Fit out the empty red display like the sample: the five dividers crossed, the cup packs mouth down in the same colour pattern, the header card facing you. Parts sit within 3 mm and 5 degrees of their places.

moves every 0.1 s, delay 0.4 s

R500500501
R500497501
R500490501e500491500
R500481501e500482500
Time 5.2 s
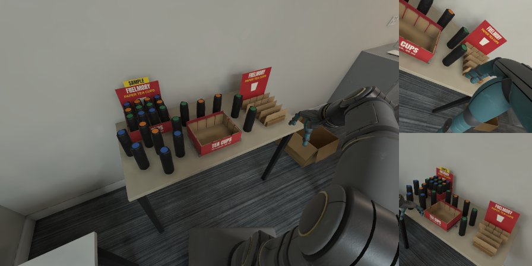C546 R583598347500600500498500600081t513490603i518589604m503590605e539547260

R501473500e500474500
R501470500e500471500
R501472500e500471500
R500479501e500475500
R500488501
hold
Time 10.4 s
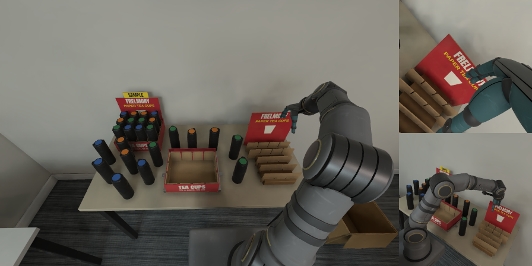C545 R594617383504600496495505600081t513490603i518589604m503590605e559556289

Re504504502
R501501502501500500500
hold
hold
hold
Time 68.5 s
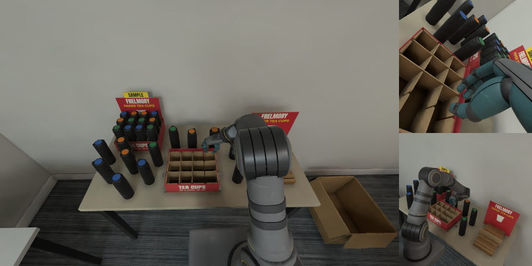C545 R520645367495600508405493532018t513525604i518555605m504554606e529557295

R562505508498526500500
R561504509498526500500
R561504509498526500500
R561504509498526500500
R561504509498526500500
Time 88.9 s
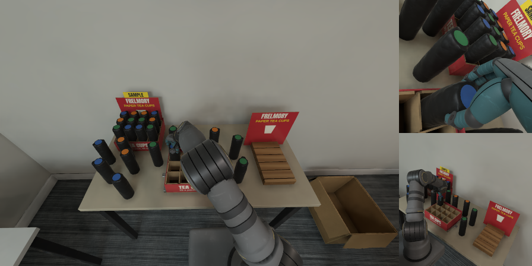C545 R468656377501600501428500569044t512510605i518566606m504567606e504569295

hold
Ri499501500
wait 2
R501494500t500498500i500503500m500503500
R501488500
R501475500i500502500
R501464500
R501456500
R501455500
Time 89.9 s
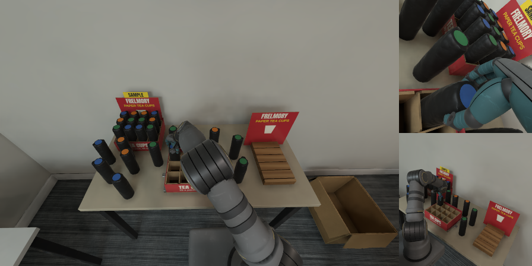C545 R468655377501600501428500569049t513509605i517570606m504570606e504568295

R501462500
R501471500
hold
R501491501
hold
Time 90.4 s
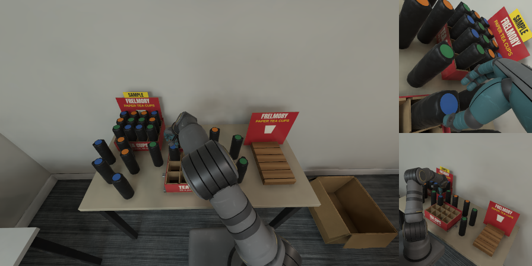C545 R468641377501600501428500569052t512507605i517572606m504571606e506564290

hold
hold
R501500500
R495499499501499501500
R480497497504497505500
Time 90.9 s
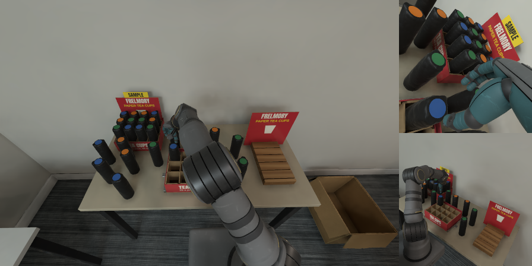C545 R468635377501600501428500569052t512507605i517572606m504571606e506563289

R458494494507494510500
R434490488511493515500
R415485480513493519500
R404480472514495522500
R405477466514499521500e497499494
R416479465512504516500e497499496
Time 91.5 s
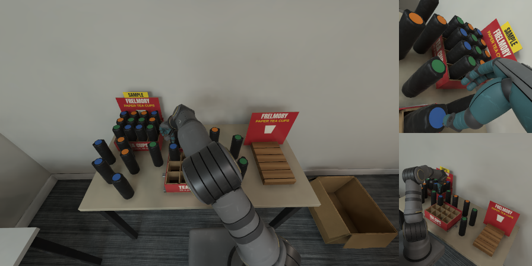C545 R460634376495600505426493566052t512507605i517572606m504571606e506563288

R434485466509510508500e497501499
R454496468503513499500e497503502
R471507467496513491500e497505504
R484516461489509485500e496506505
R492522452483503481500e497506505
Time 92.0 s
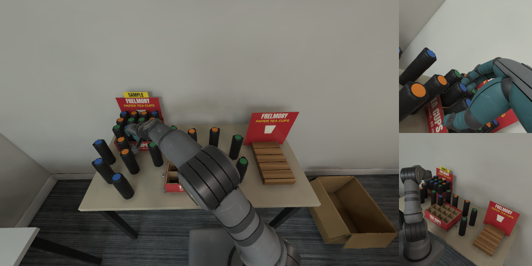C545 R423627366470592523429462560052t512507605i517572606m504571606e504563286

R496521447480498481500e498505505
R498517448480495484500
R499511456484494488500
R499506470489495492500
hold
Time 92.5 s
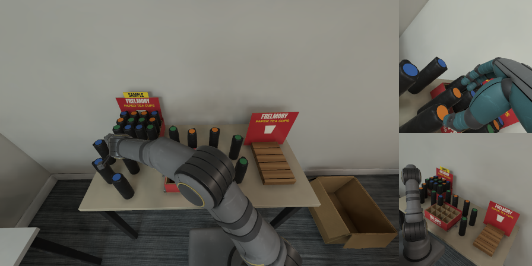C545 R413631351487597519434477572052t512507605i517572606m504571606e503565288

R501501494497498498500
hold
hold
hold
R501507500
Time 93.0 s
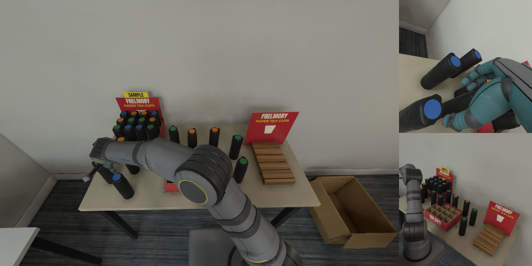C545 R413635336500600501428499569052t512507605i517572606m504571606e503565289

R500516500
R500527500
R500535499
R500540499
R500541499t500503500i500498500m500497500
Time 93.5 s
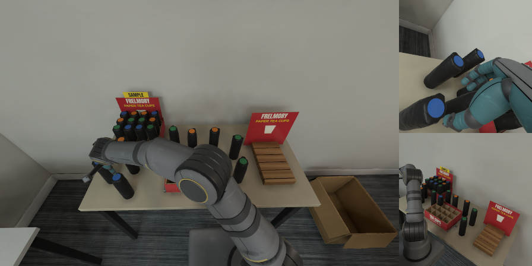C545 R413637336500600500428500569052t512507605i517572606m504571606e503566290

R500537499t500505500i500496500m500495500
R501531499m500495500
R501520499t500504500i500496500m500495500
Rt500504500i500495500m500494500
Rt500504500i500495500m500494500
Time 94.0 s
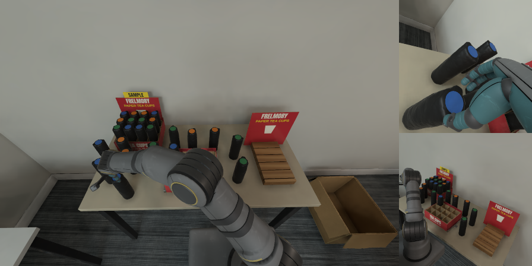C545 R413652336500600500428500569048t513509605i517570606m504569606e498570290

Rt500499500i500495500m500500499
Rt500503499i500498499m500499499
Rt501510499i500495499m500497499
Rt501517497i500492498m500494499
Rt501515498
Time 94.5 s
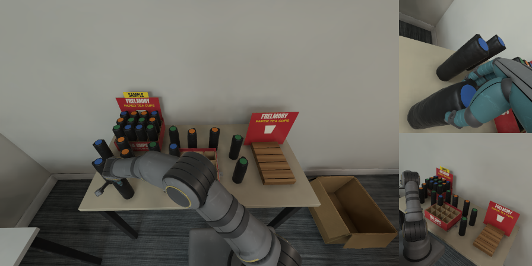C545 R413657335500600500427500569040t513512605i517564606m504564606e496572290

R501499501t500511498i500493499m500495499
R501492501
R502482501
R505465501
R510450502
R521444504
R534445506
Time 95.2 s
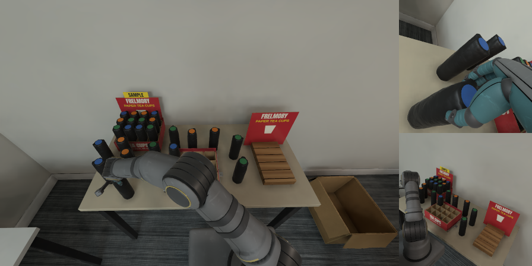C545 R413656335500600500427500569038t513513604i518563605m503564605e497572290

R549459508
R561473511t501512498
R568485514t501514498i499492499m500495499
R570490517t501516498i499491499m500494499
R570493519
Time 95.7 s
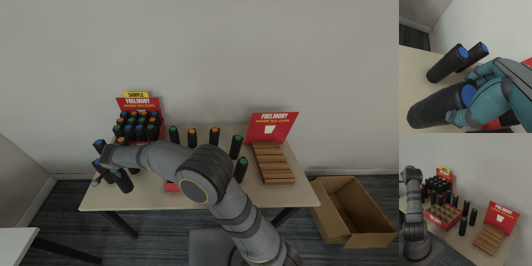C545 R422636337500600500427500569038t512513604i518563605m503564605e509561288

R570494521t501517497i500489498m500492498
R570494523t501514497i500490498m500493498
R569494525t501516497i500489498
R568494528
R567494530t501512498i500493499m501495499
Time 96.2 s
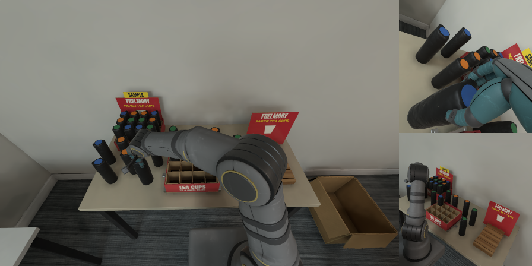C545 R445632343500600500427500569037t513514605i517563605m503564605e526552284

R567493532
R566493533t501513498i500492499
R565493535t501512498i500493499
R564493536t501514498i500492499m500494499
R563494538t501513498
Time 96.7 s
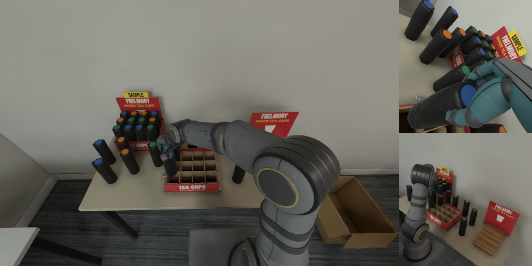C545 R472630353500600500428500569037t513514604i518563605m503563605e536549280

R562495539t501515497i499491498
R558501538t501516497i499490498m500493498
R552508534t501517497
R537516524
R522520514i500490498
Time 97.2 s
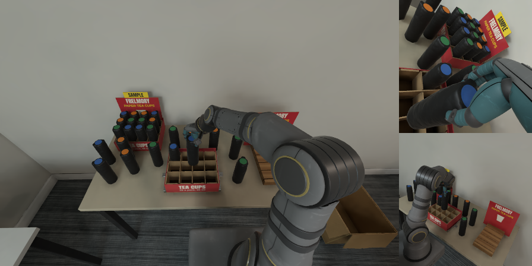C545 R497627367500600500427500569037t513514604i518563606m504564606e544551284

R509516506
Rt501512498i500493499m500495499
hold
hold
hold
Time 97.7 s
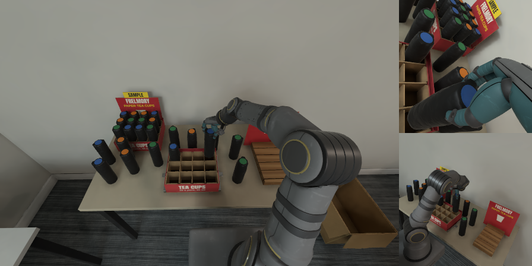C545 R513631378500600500427500569037t513514604i518563605m503563605e550555292

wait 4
R500500500
hold
hold
R500502501
R500505501
R501508501
R501509501
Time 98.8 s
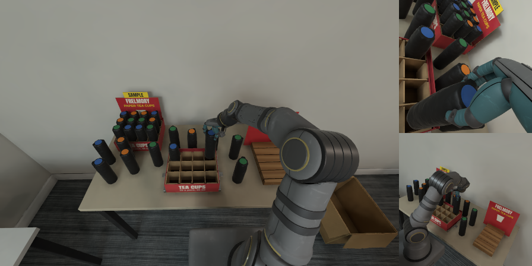C545 R513633378500600500427500569037t513514604i518563606m503563605e550555292

R501509501
R500508501
R500506501
hold
hold
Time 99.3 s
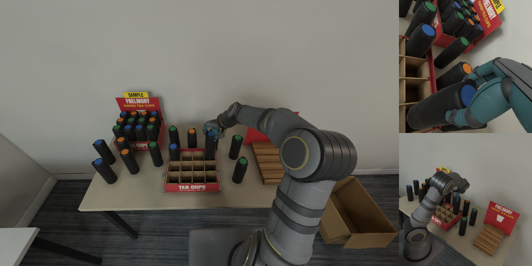C545 R513636378500600500427500569037t513514604i518563606m503563605e551556293

hold
hold
R501505500
R501512499
R501524499501501500500
R501534498502501500500
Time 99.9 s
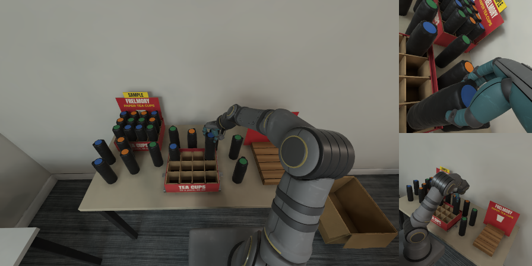C545 R513637379500600500427500569037t513514604i518563606m503563605e551556294

R501539498
R501537499
R500530499
R500521500t501509499i499494499m500496499
R500512500t500503500i500498500m500499500
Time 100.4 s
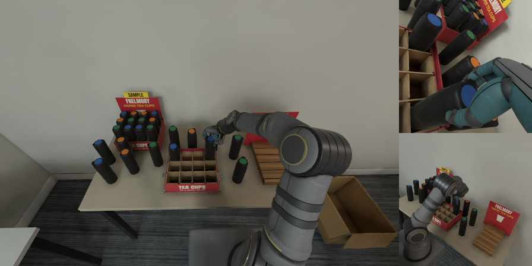C545 R513647378500600501428499569037t513514604i518563606m503563605e553559298

Rt500499500i500501500m500501500
R501502500t500499500i500502500m500502500
Rt500499500i500502500m500502500
Rt500498500i500502500m500502500
Rt500496500i500504500m500504500
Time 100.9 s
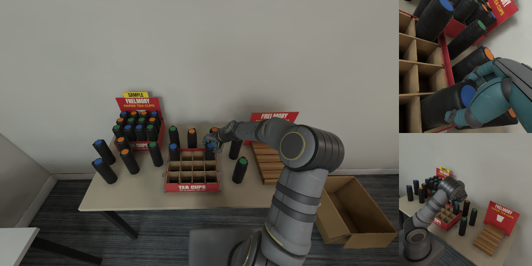C545 R513655378500600502428499569040t513512605i518564606m503564606e555563301

Ri500503500
Rt500499500i500503500
hold
hold
Rt500501500
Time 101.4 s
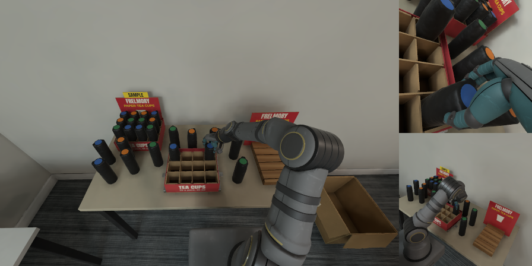C545 R513656378500600502428499569048t513509605i518569606m503569606e555563302

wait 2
R500493500t500498500i500502500m500502500
R500483500
R501467502
R502455506500501500500
R506455521500505500500
R511464537499509500500
R515479553499513501500
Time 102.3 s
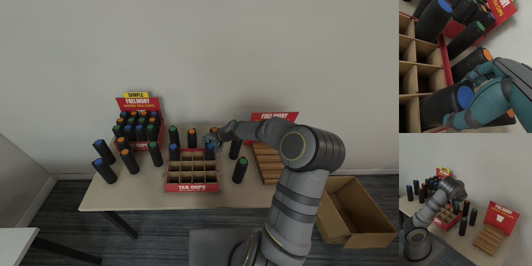C545 R513650378500600502428499570051t513508605i518571606m503571606e554561299

R518492561498516501500
R518505561499516500500
R517515555499515500500
R512521539
R507522523500506500500
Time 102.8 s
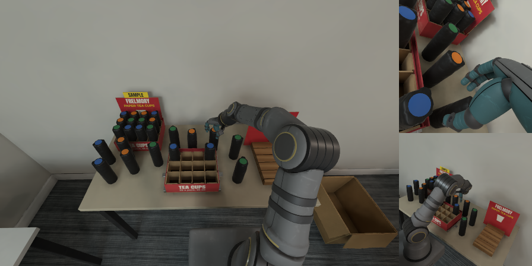C545 R517639392499600500437499578051t513507605i518571606m503571606e550562303

R503517510
hold
hold
hold
R501500500
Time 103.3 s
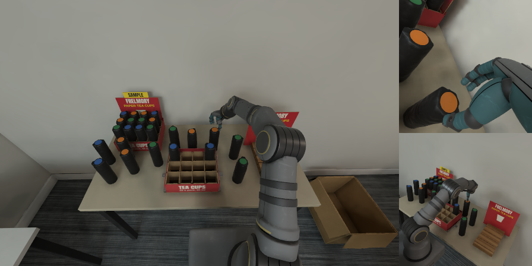C545 R521645407499600499448501585051t513507605i518571606m503571606e547573313

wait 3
R500505500
R499511500
R498520499
R497525499t500503500i500498500m500497500
R497525499t500505500i500496500m500495500
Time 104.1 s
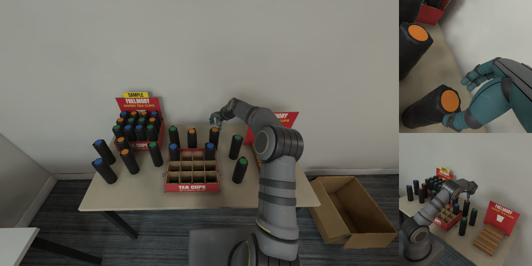C545 R521647407499600499448500586051t513507605i518571606m503571606e547573314

R498521499m500495500
R499514500t500504500i500496500m500494500
Rt500504500i500495500m500494500
R500503500t500504500i500495500m500497500
Rt500499500i500494500m500500499
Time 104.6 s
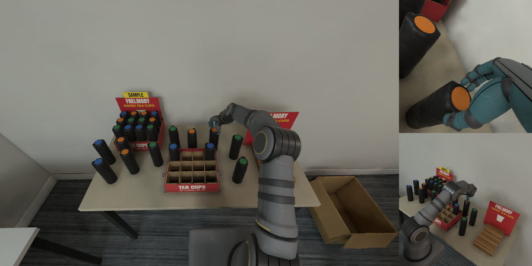C545 R521654407499600499448500586046t513510605i518569606m503568606e548577316

Rt500503499i500498499m500498499
Rt500510499i500495499m500495499
Rt501517497i500492498m500494499
Rt501515498
R500499500t501516497i499490498m501493498
R500492500t501513498i499492499m501494499
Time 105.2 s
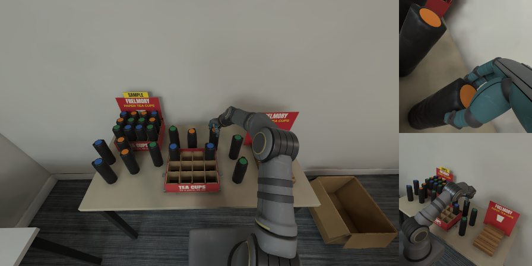C545 R520657407499600499448500586039t513512604i518564605m503564605e548577316

R500483500t501511498i499493499m501495499
R501466500i500494499
R501451500t501511499
R501438499
R500432497
R499430491500499500500
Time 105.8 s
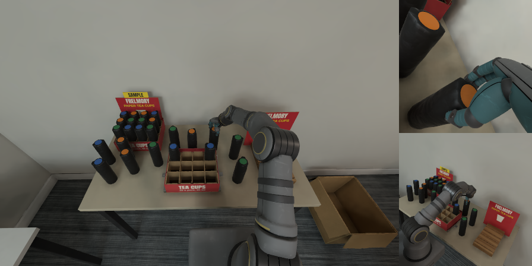C545 R520653407499600499448500586038t513513604i518563605m504563605e547576315

R498432483500497500500
R496436473500495500500t500512498i499493499m500495499
R495441463500494500500t501514498i499492499
R493448454500492500500t501515497i499491498m500494498
R492454447500491500500t501516497
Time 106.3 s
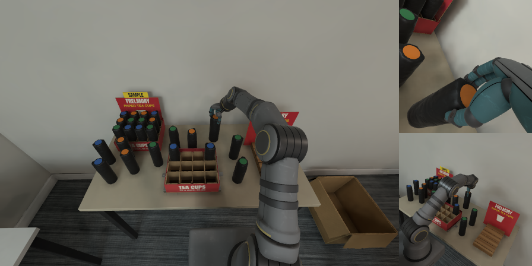C545 R520628405500600500447500585038t513513605i518563605m504563605e545567308

R492459443500490500500
R491462441499490500500
R491469439499489500500
R491480439499489500500
R492506448499491500500
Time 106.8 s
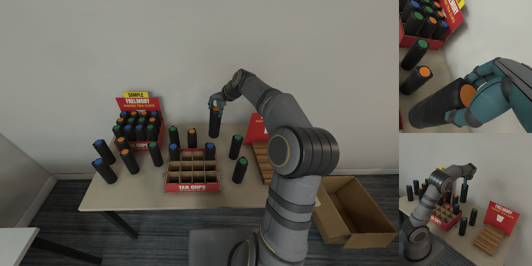C545 R517607388500600500439499579037t513513605i518563605m503563605e545554291

R494532460499493500500
R497554476
R500564489t500513498i500493499m500495499
R501567496t500512498i500494499m500496499
R501565499t500513498i500493499m500495499
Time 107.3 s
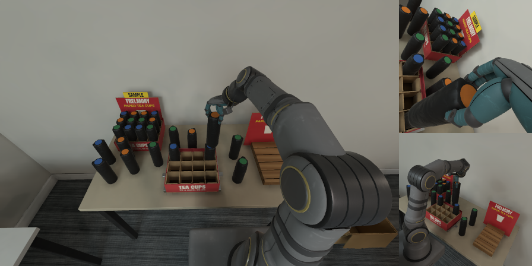C545 R513605365500600500429500570037t513513605i518563605m503563605e540547272

R501554499t500515497i499491499
R500539500t500516497m501494499
R500523500
Rt500510499i500494499m501495499
hold
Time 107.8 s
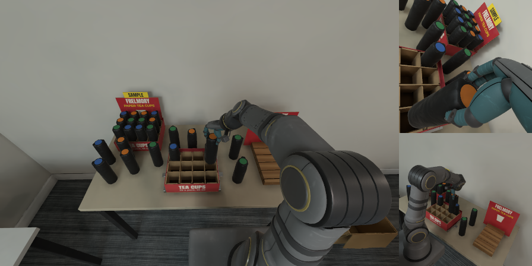C545 R513629363500600499428500569037t513514604i518563605m503563605e542548276

R501500500
Rt501511498
hold
hold
R501502501
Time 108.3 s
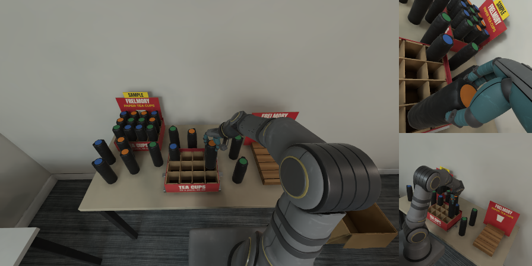C545 R513633363500600499428500569038t513513605i518563605m504563605e543549279

R502504502
R502507502
R502509502
R501510501
R500509500
hold
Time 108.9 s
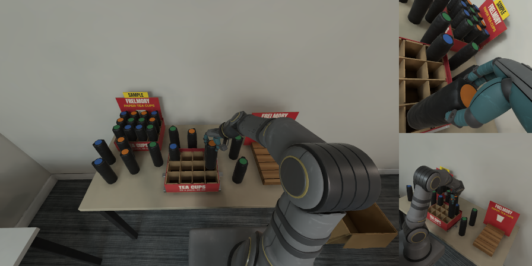C545 R514634363500600499428500569038t513513604i518563605m504563605e543549280

hold
R501501500
hold
hold
hold
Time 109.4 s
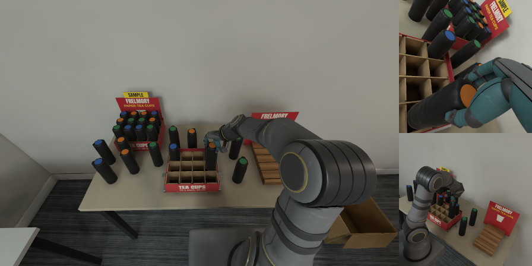C545 R514637363500600499428500569038t513513604i518563605m504563605e544550281

R500505500
R500512500
R500524500501500500500
R500535500
R500539500
R500537500
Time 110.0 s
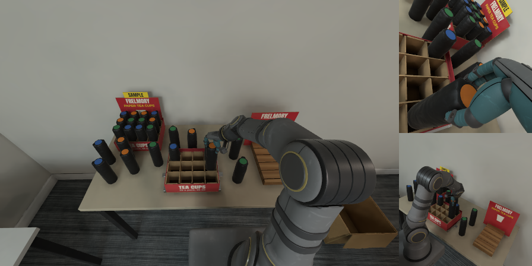C545 R514639363500600499428500569038t513513604i518563605m504563605e544550282

R500529500
R500521500t501508499i500495499m500497499
R501513500t500503500i500498500m500499500
Rt500499500i500501500m500501500
Rt500499500i500501500m500501500
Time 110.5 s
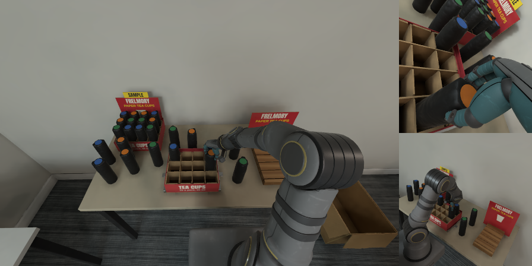C545 R513652363500600500428500569038t513513604i518563605m504563605e548554290

Rt500498500i500502500m500502500
Rt500498500i500503500m500503500
Rt500496500i500504500m500504500
Rt500498500i500504500
hold
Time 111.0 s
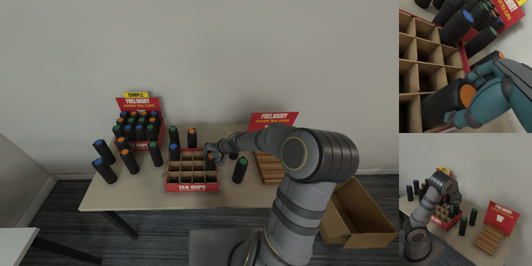C545 R514656363500600500428500569044t513510604i518566606m503567606e550555292

Rt500501500
Ri499500500
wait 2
R500491500t500498500i500502500m500503500
R500481501
R499463503
R496451508500501500500i500501500
R487455524500504500500
R477467541500507500500
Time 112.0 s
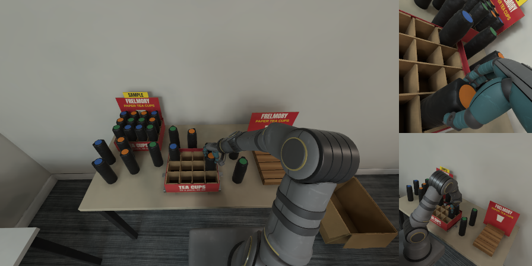C545 R514652363500600500428500570051t513508604i518571606m503571606e549554291

R470483556500510500500
R466493563500512500500
R464498566500512500500
R463501566500512500500
R465508564500511500500
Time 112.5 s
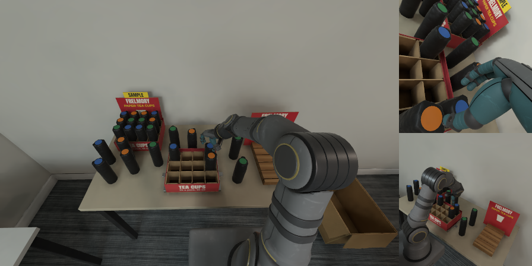C545 R508639374500600500432500573052t513507604i518571606m503572606e543553290

R468515558501511500500
R477521542
R486523525
R494518511
R498510504501501501500
